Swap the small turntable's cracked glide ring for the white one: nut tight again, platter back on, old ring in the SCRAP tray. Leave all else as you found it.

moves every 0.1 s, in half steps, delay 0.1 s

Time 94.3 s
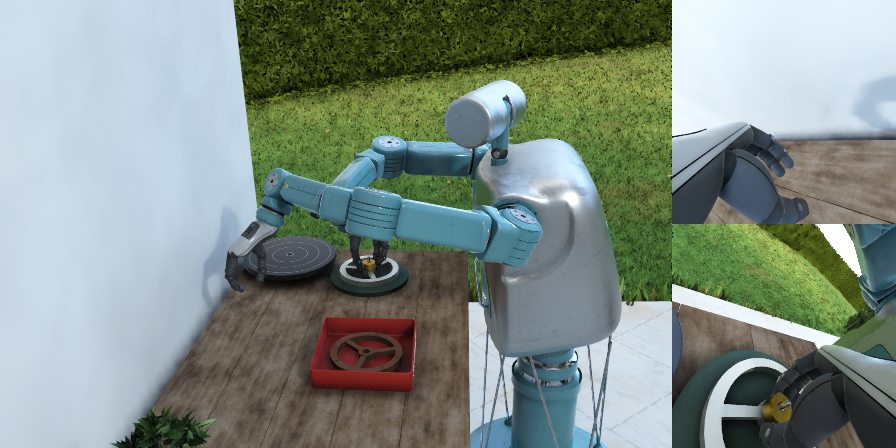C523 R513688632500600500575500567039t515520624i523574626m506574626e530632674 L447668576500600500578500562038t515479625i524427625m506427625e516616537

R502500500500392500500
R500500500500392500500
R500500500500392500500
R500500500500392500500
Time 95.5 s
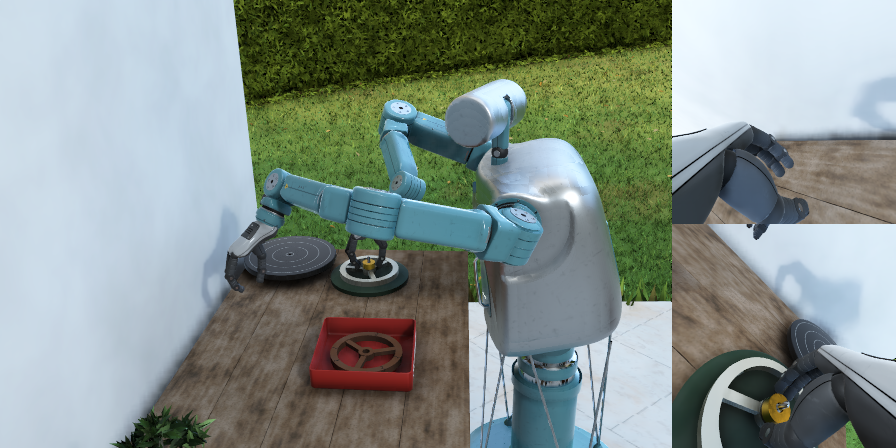C523 R514688632501600500400501503039t515520624i523574626m506574626e539614698 L447668576500600500578500562038t515479625i524427625m506427625e516616537

R500500502498418500500t500508500i500494500m500495500e533510568
R498498502498446500500t500510500i500494500m500495500 Le500494504
R498500500500472500500t500504500i500494500m500494500
Rt500498500i500495500m500494500
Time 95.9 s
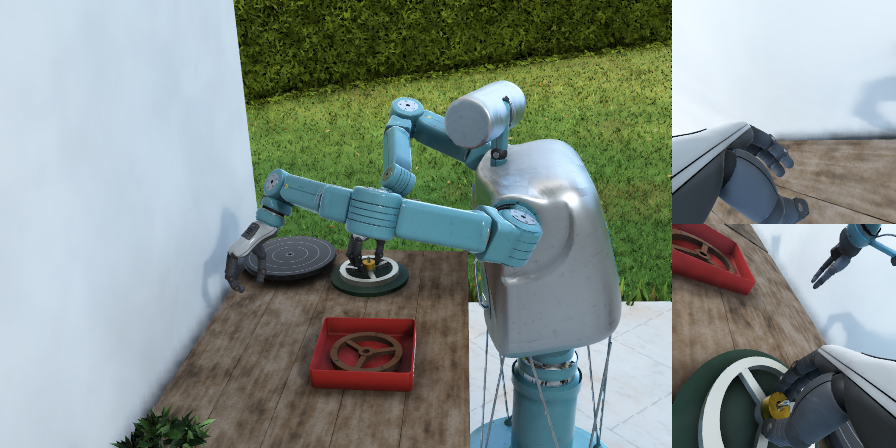C523 R514688632501600500412500452028t515525625i523568626m506569626e546616713 L447668576500600500578500562038t515479625i524427625m506427625e516616537

Rt500504499i500497499m500499499
Rt501513497i499495498m500497498
R500500502500506500500t502521494i499492497m500495497
R500500500500524500500t502527491i499489496m500490496
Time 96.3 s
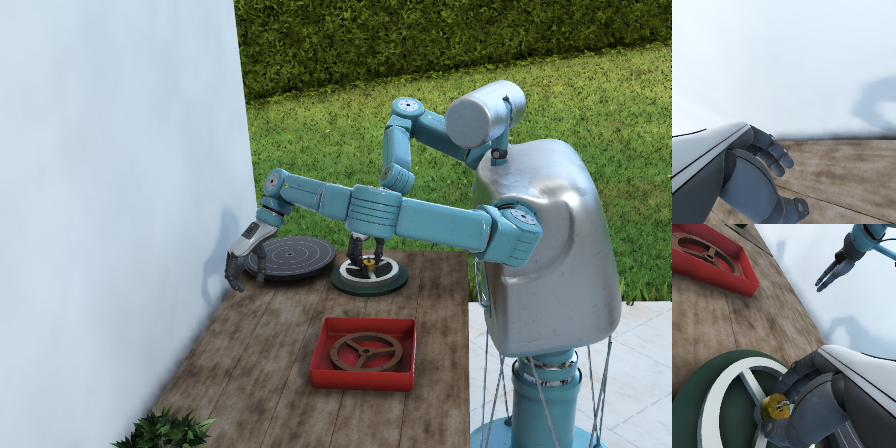C523 R514688632500600500413500451025t515526624i524566625m506566625e546616713 L447668576500600500578500562038t515479625i524427625m506427625e516615537

R498500500500546500500i498487496
R498500500500574500500m499490496
R498500500500598500500e463488412
R498498500500610500500
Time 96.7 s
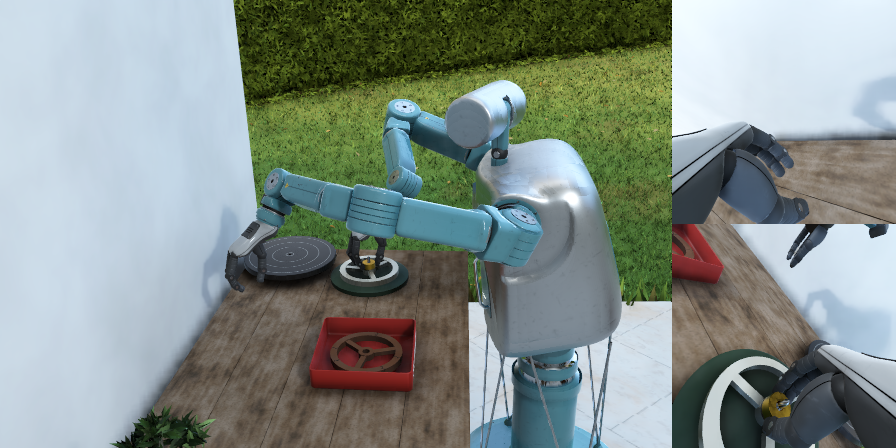C523 R514688632501600499401501489024t515527624i524566625m506565624e543616707 L447668576500600500578500562038t515479625i524427625m506427625e516615537

R498498500502612500500
R498500500502612500500
R498500500502612500500
R498498502502610500500e488512424
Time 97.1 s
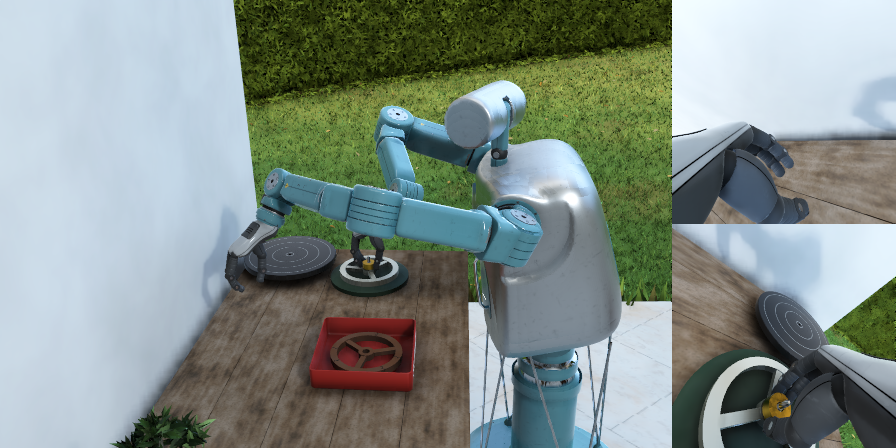C523 R514688632501600499423501564024t514527624i523566625m506565624e535616687 L447668576500600500578500562038t515479625i524427625m506427625e516615537

R498498502502610500500e485536446
R498500502502612500500
R498500502502612500500t505526491
R498500502502610500500
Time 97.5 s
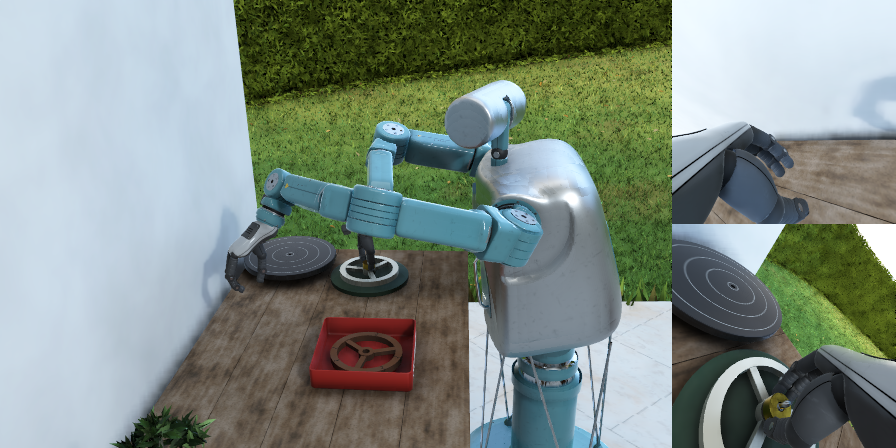C523 R514688632501600499493501600024t513527624i523565625m506565624e532623675 L447668576500600500578500562038t515479625i524427625m506427625e516615537

R500500502500610500500
R500500502500612500500
R498500502500612500500
R498500502500610500500
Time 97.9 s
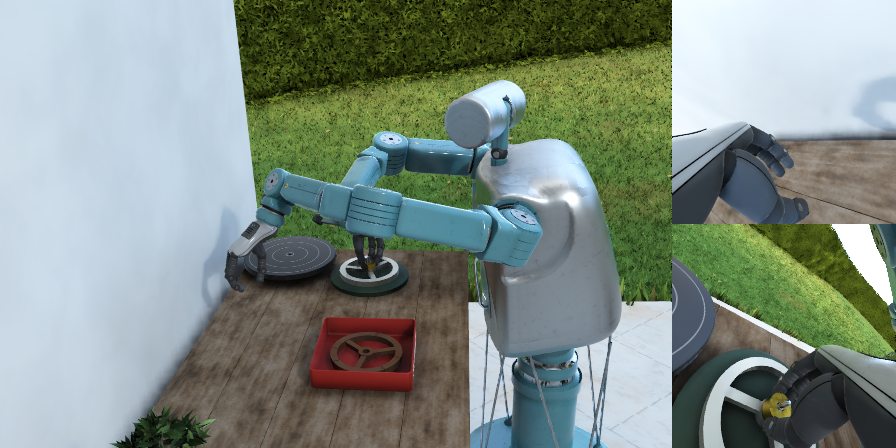C523 R514688632500600500567500575023t514527624i523566625m505565624e531629672 L447668576500600500578500562038t515479625i524427625m506427625e516615537

R498500502500610500500
R498500502500612498500e504496557
R498500502500610498500
R500498502500602500500
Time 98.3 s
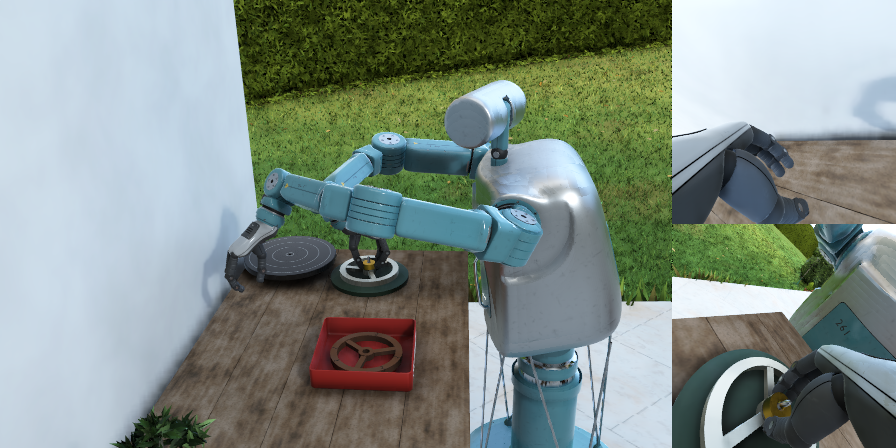C523 R514688632500600500600500504023t514528624i523566625m505566624e531631680 L447668576500600500578500562038t515479625i524427625m506427625e516615537

R500500500500594500500e516504582
R498500500498582500500
R498498500498572500500t509524492m500488495
R498498498498562500500
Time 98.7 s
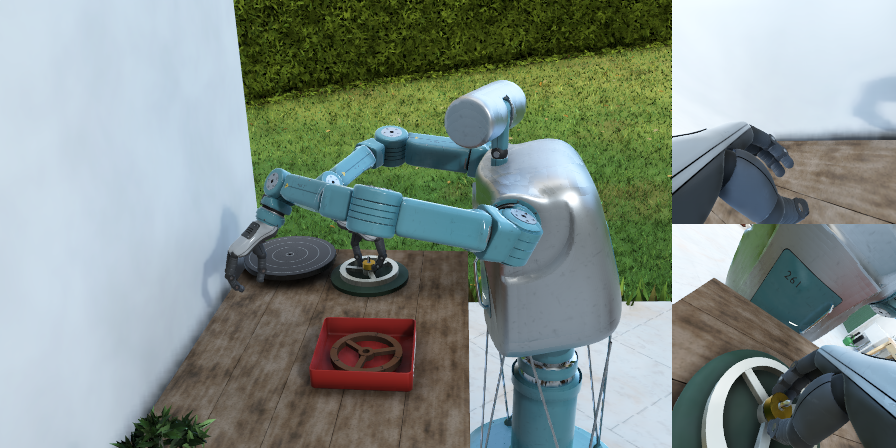C523 R514688632500600500583500444023t509529623i524566625m506567625e534631695 L447668576500600500578500562038t515479625i524427625m506427625e516615537

R498498500500554500500t513524492m500487495
R500498500500546500500
R500498500500536500500
R500498500498522500500t516524492i497487496m499488496
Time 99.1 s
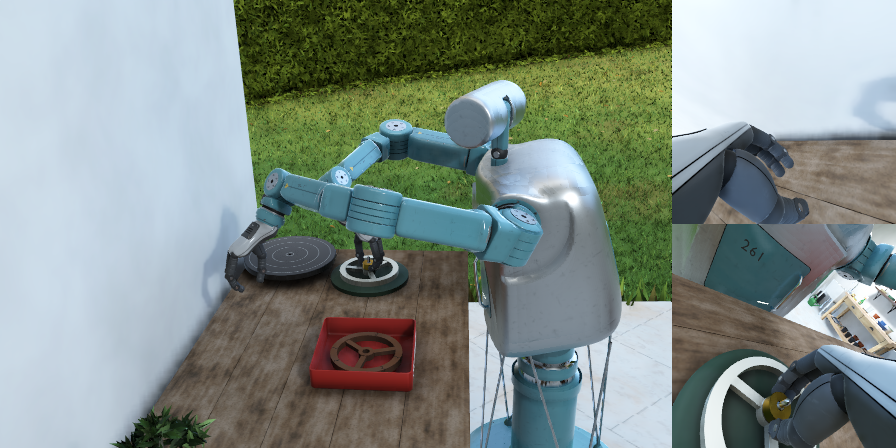C523 R514688632501600500558500418022t508529623i525566625m507566624e538629705 L447668576500600500578500562038t515479625i524427625m506427625e516615537

hold
hold
R498500500500516500500
R498500500500532500500
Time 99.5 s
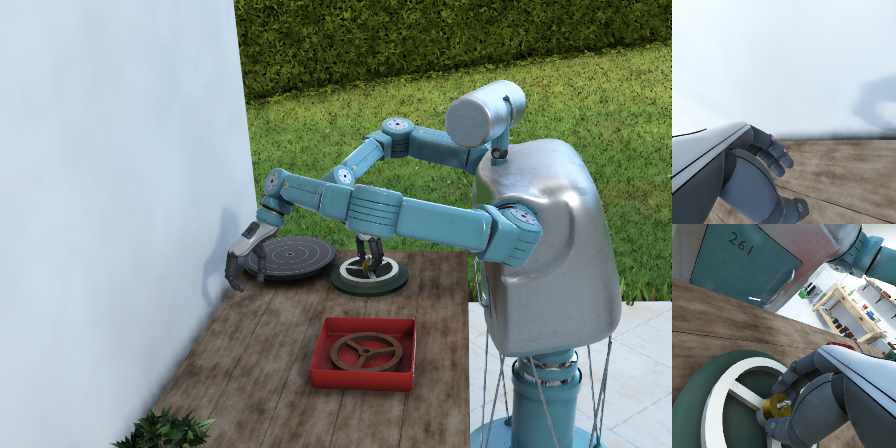C523 R514688632501600500552499415023t512528624i524565625m507567625e539629707 L447668576500600500578500562038t515479625i524427625m506427625e516615537

R498498498500540502500t514525491m499487495
R496498498500538502500
R496500498500526500500
hold
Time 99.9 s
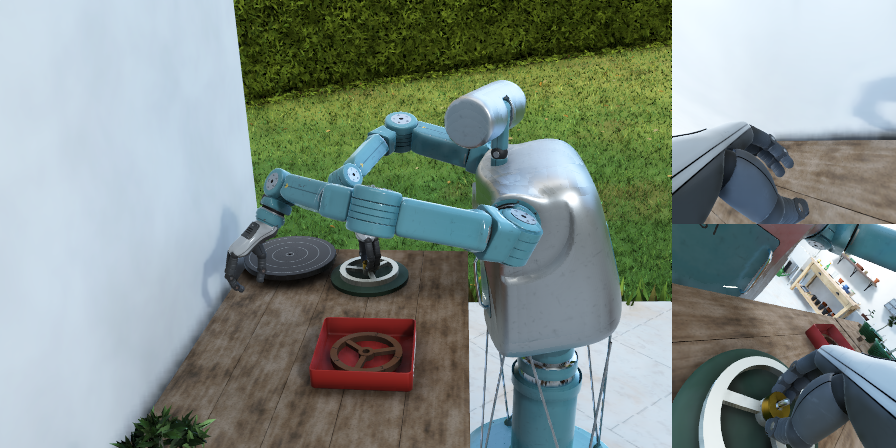C523 R513688632500600500530500405023t512528624i524566625m506565625e542626711 L447668576500600500578500562038t515479625i524427625m506427625e516615537

R502500500500504500500
Rt515526491i497486496m499490496
R502500502500504500500
R502500502500518500500
R502500500500532500500
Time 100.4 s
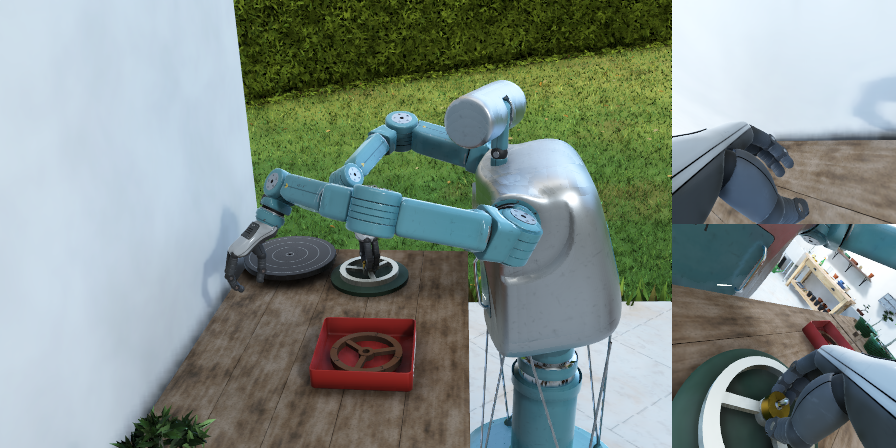C523 R513688632500600499528499404023t512528624i524566625m506565624e542625712 L447668576500600500578500562038t515479625i524427625m506427625e516615537

R502500500500538500500
R498500500500538500500
R498500500500524500500
hold
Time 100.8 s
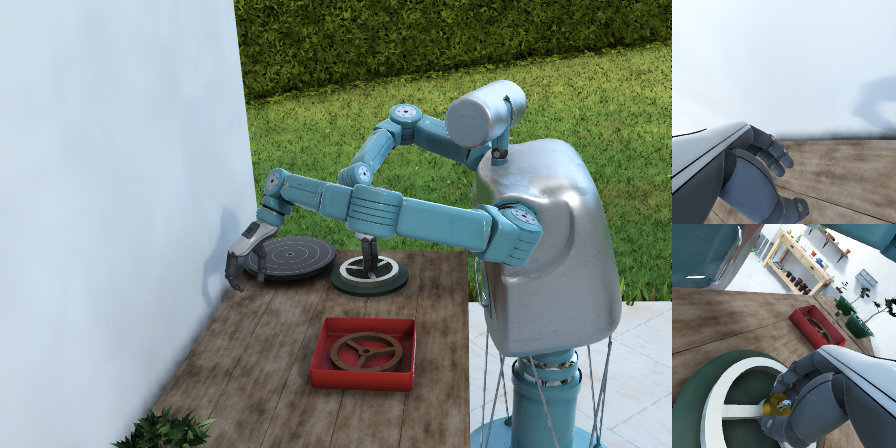C523 R514688632501600499504499400023t518528624i524565625m505566625e546620715 L447668576500600500578500562038t515479625i524427625m506427625e516615537

Rt502522492i497489496m500488495
Rt501521492
Rt500516495i498492497m500491497
Rt501506498i500497499m500497499
Rt501500500i501501500m500501500
Rt501499500i500501500m500501500
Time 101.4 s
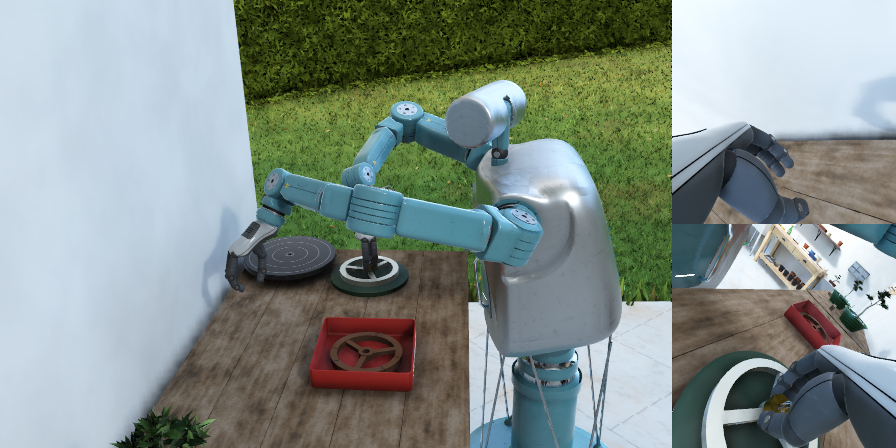C523 R514688632501600499501499400022t522529624i524564625m505566625e546620715 L447668576500600500578500562038t515479625i524427625m506427625e516615537

R494500499502502500500t501499500i499502500m500502500
R496500500t500498500i499502500m500502500
Rt498494500i499505500m500505500
Rt494493500i500507500m501505500
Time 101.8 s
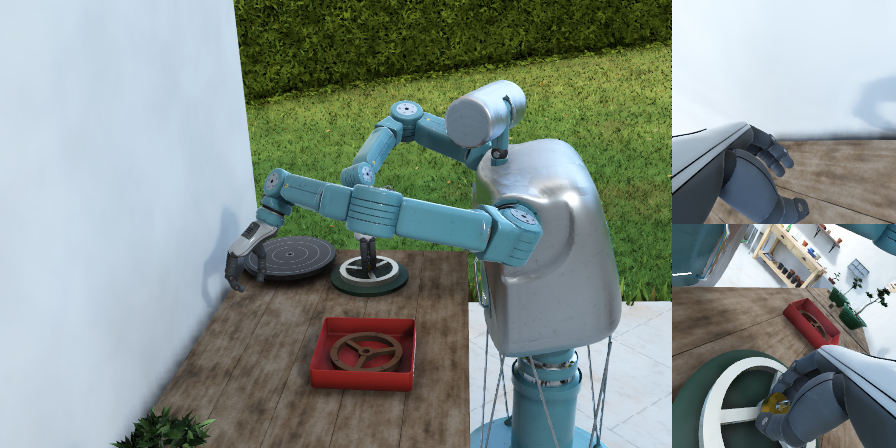C523 R514688632501600500499500400027t524526624i524568625m505569625e546619714 L447668576500600500578500562038t515479625i524427625m506427625e516615537

Rt493495500i500505500m501503500
Ri500502500
Rt497500500
Rt498500500
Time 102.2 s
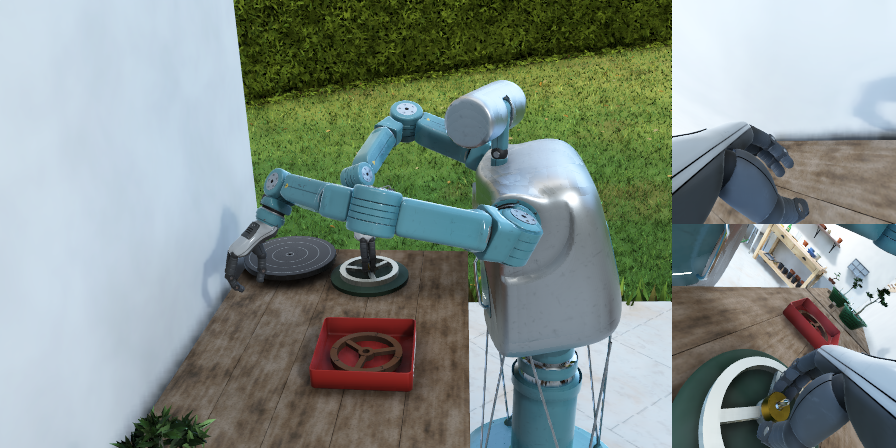C523 R514688632501600500499500400038t516520624i524574625m506573625e546619714 L447668576500600500578500562038t515479625i524427625m506427625e516615537

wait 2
R500498500
R500490500
R500480500
R500464500
R498448502500498500500
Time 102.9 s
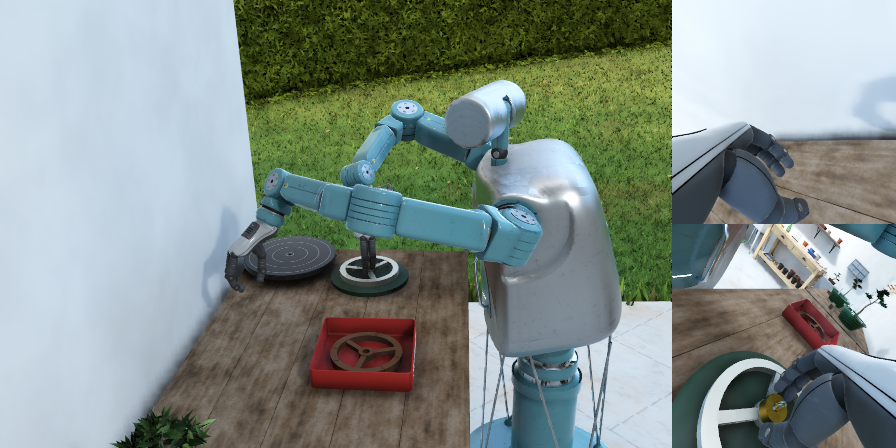C523 R514687632501600500499500400038t515520624i524574625m506573625e546618715 L447668576500600500578500562038t515479625i524427625m506427625e516615537

R493438509502488500500
R486440517506474501500
R473464529512454503500
R464488540516436504500
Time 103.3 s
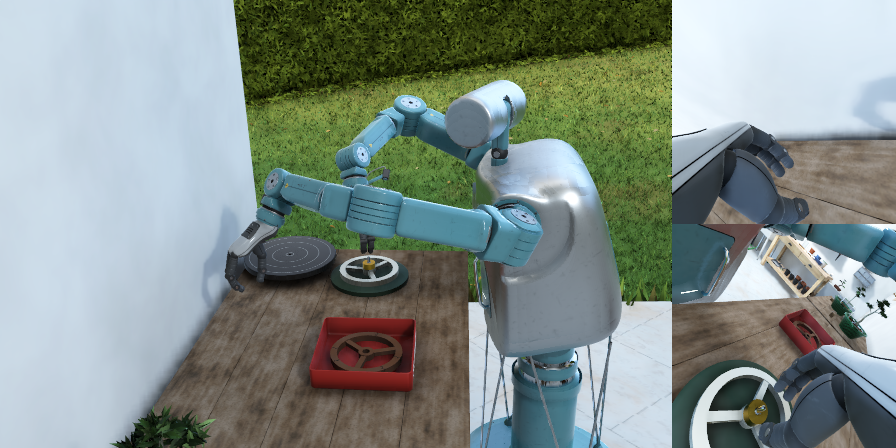C523 R512674634500600502509502400038t515520624i524573625m506573625e547615714 L447668576500600500578500562038t515479625i524427625m506427625e516615537

R459500548517426506500
R459502550515424508500
R461504550515422512500
R461504550515422514500
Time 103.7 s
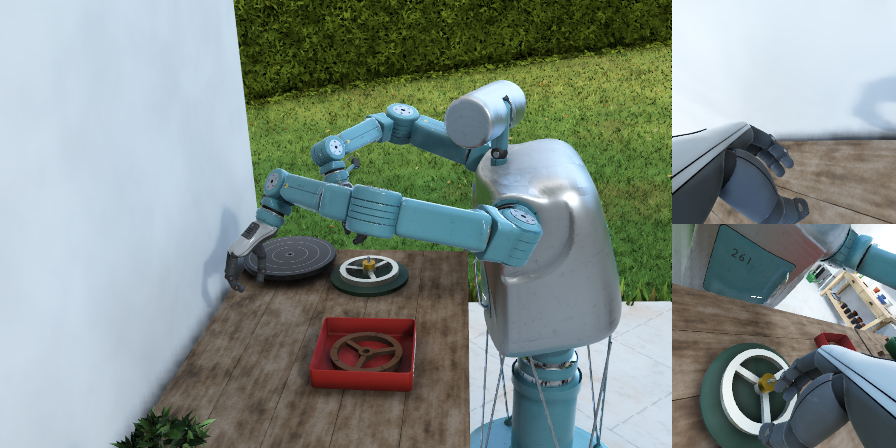C523 R504673644492599511555513418038t515520624i524573625m506573625e541619706 L447668576500600500578500562038t515479625i524427625m506427625e516615537

R460504552512424515500
R460504552510424517500e494494479 L500500502
R460504554508424519500 L501500510502494496500
R458502554506424521500 L504502521507490493500
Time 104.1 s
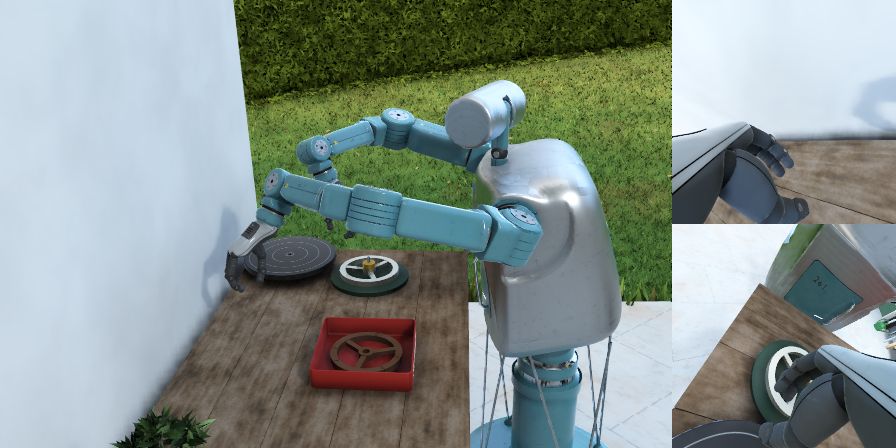C523 R496673654478597511586524455038t515520624i524573625m506573625e538620700 L447668576500600500578500562038t515479625i524427625m506427625e516615537

R458502556504424521500 L508506541511480487500
R458504556500424520500 L510508559518470482500
R458504558496424518500 L514512580529460477500
R458504558494424517500 L519514592535454473500
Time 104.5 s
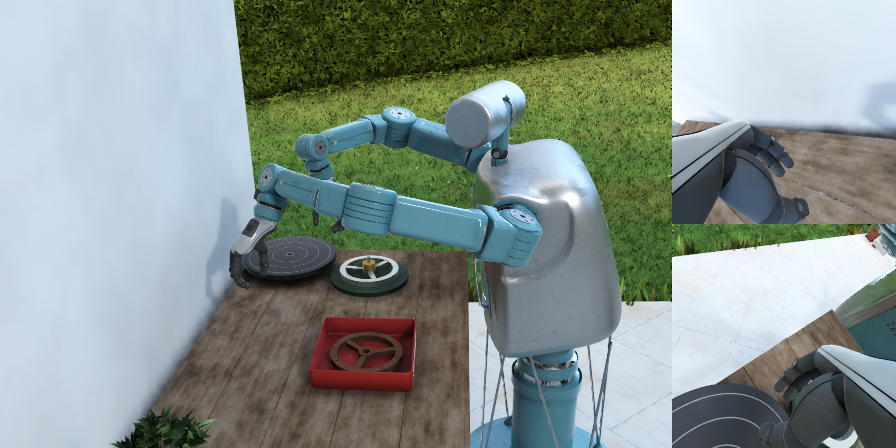C523 R487673665462592496592538507038t515520624i524573625m506573625e539620703 L448669582507600507571490570038t515479625i524427625m506427625e513617546

R456502556492424517500 L522516599539452474500
R456502556490422517500 L524516601542450478500
R456504558488422515500 L524518599544448484500e498520536
R454504558487424513500 L525520593543452488500
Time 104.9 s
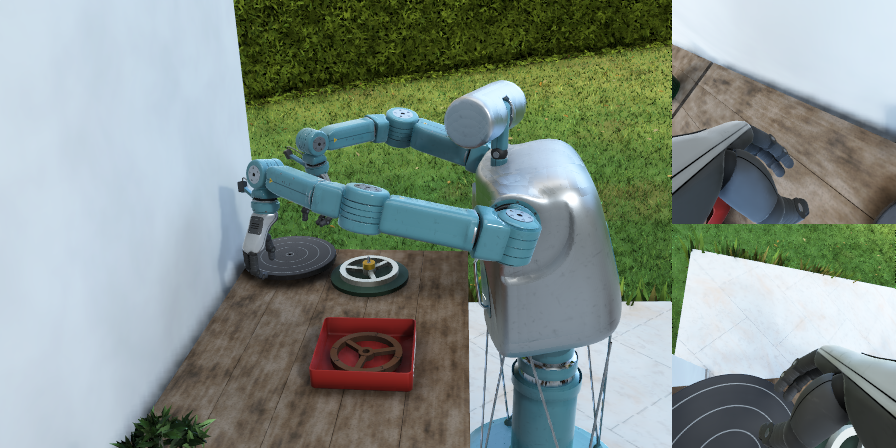C523 R477674677461586466565552555038t515520624i524573625m506573625e542622710 L453672606517590541535456582038t515479625i524426625m506427625e511624562

R452502555483424510500 L520532575533464491500
R452506551483426508500 L513542552523476494500
R460522540485440507500 L505540529512488499500
R471536525489456505500 L501528510
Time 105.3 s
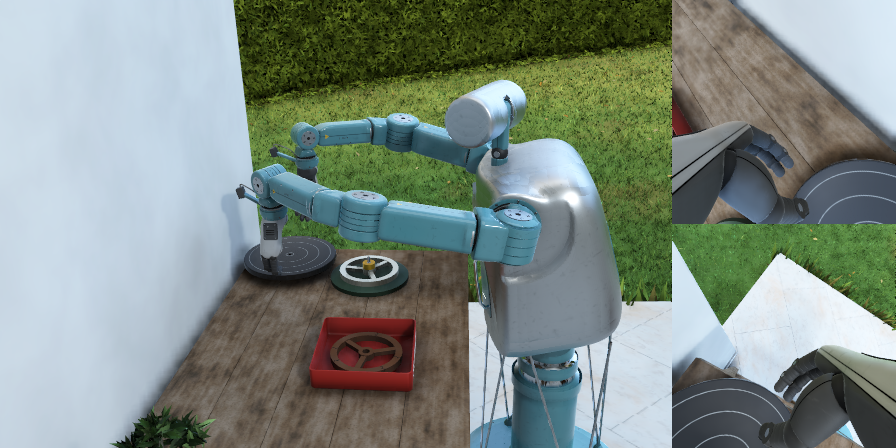C523 R468675688482578440525563574038t515520624i524573625m506573625e542627712 L458678623509576565509435575038t515479625i524427625m506427625e511629563

R483538510496474504500 L500514502
R494530501 L500506500500500500500
R498516498500498500500
hold
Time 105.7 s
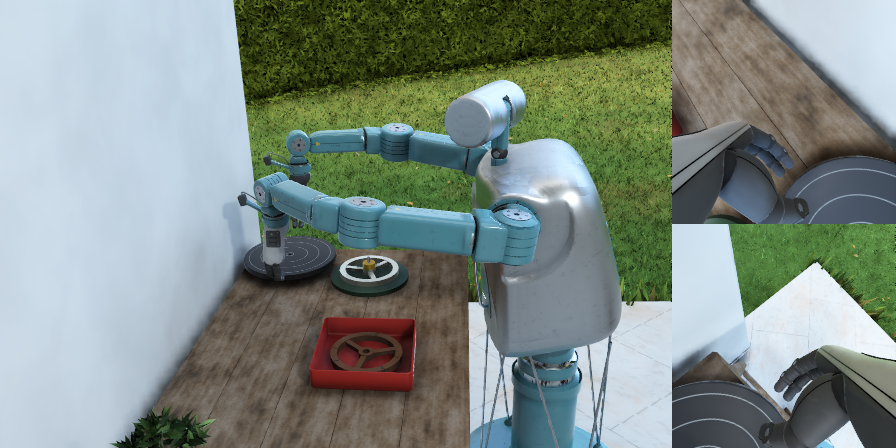C523 R464682692494574433507567574038t515520624i524573625m506573625e539632708 L458682625507574566508433574038t515479625i524426625m506427625e510631562

hold
hold
R500508500 L500508500
R502518498 L500518500
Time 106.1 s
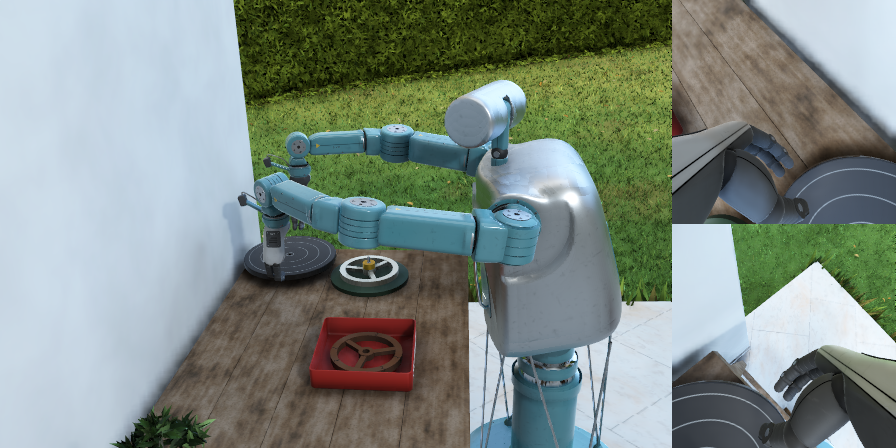C523 R464682691494574433507567574038t515520624i524573625m506573625e539633708 L458682625507574566508433574038t515479625i524426625m506427625e510631562

R502532498500502500500 L500532502
R502538496 L500540504
R501538490 L501540508
R500532484 L501532514
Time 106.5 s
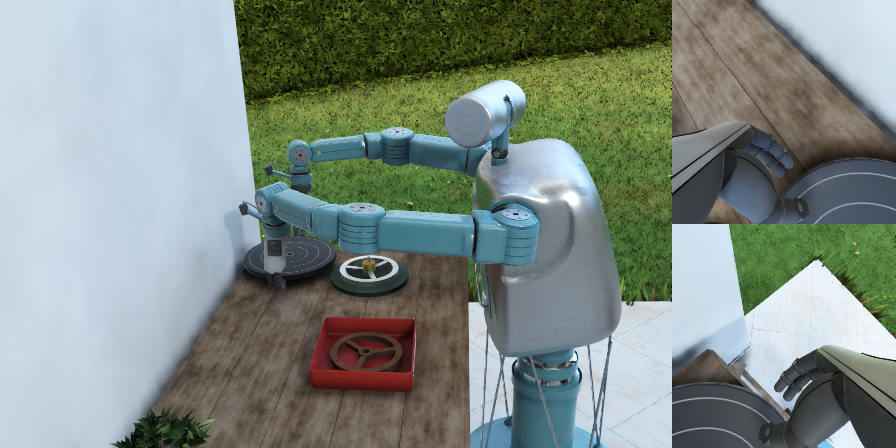C523 R465689691493574433508567574038t515520624i524573625m506573625e539635709 L458689625507574566508433574038t515479625i524426625m506427625e510635562

R498520480 L502520520
R499506476t500502500i500497500m500498500 L503508524500498500500t500496500i500502500m500503500
R499500476t500505500i500495500m500496500 L504502523t500494500i500504500m500505500
R498498482i500495500m500496500 L502502520m500505500
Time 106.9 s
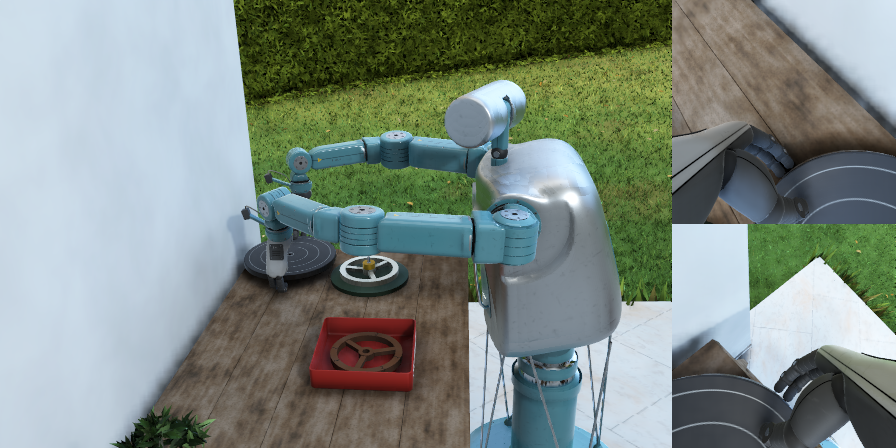C523 R464692686493574433508567574036t515521624i524572625m506572625e539638708 L458692630507574566508433574035t515478625i524427625m506428625e510637566

R497500490t500504500i500495500m500496500 L501500512t500495500i500504500m500505500
Rt500504500i500495500m500496500 Lt500501500i500504500m500505500
R500500500i499500500m500496500 Li500504500m500505500
Rt500499500i500501500m500496500 Li500499500m500505500
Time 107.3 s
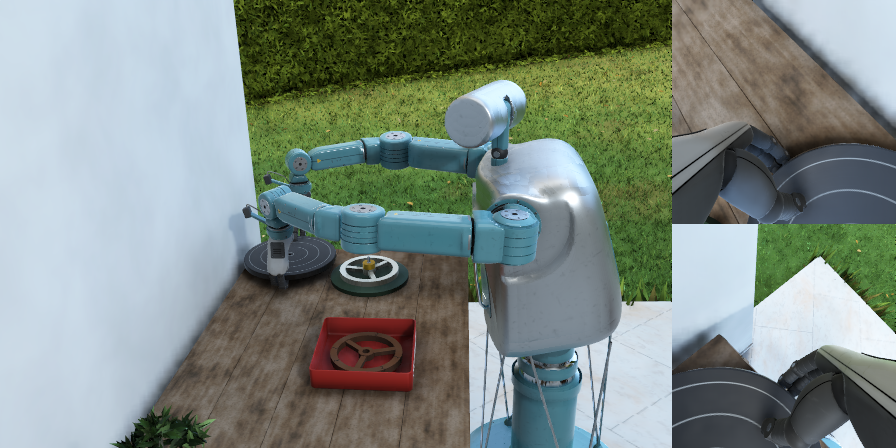C523 R464692684493574433508567574027t515526624i524567626m506567625e538638707 L458692632507574566507433574026t515474625i524432625m506434626e511637569

Rm500496500 Lt500493499i500501500m500502499
Rt500505499i500496499m500499499 Lt501482495i499506498m500505497
Rt501515496i499491498m500495497 Lt503474491i498512497m499509495
Rt502524493i498487497m500490496 Lt503475491i498512497m499511495
R500500500502500500500t502524492i498487496m499489495 Li499512497m499512495
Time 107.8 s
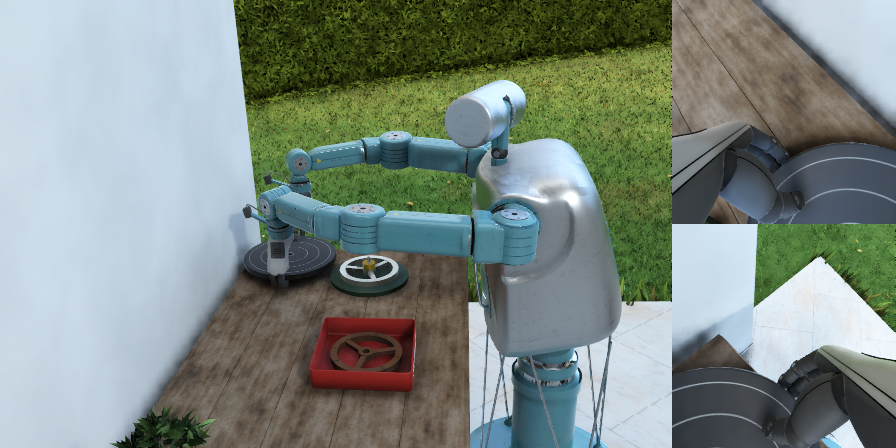C523 R464692684493574433508567574023t515528624i524567625m506565625e538638707 L459692632507574567507433574021t515470624i524433625m506436625e511637569

Rm499489495 Li499512497
Rt502523492i499487496m499489495 L498502498
L498502496
Ri499488497
